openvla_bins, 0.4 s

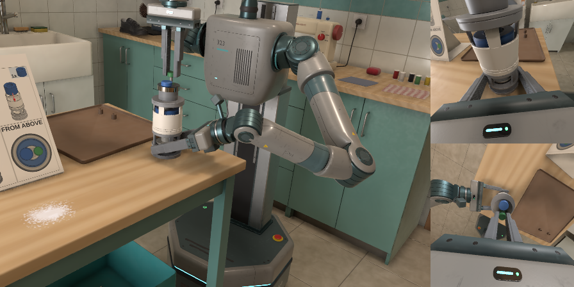R -116 -191 1059, -8 92 39, -94 -20 27, 19. L -144 2 1128, -87 18 45, 38 -33 86, 83. Base. Camera 473, 8 -92 -38

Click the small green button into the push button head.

128 134 131 128 128 128 0 128 128 128 128 128 128 146 128 128 128
